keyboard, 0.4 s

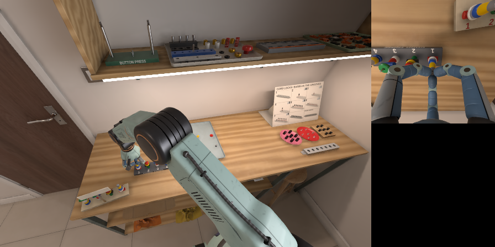R -275 689 377, -1 100 0, -95 -1 31, 7, tips 0 -12 132, 9 5 132, -10 4 132. Base. Camera 774, 0 71 71, 100 0 0

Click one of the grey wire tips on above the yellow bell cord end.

> f5 x7 thumb 0 2 -2 index -2 -2 -2 middle 3 -1 -2
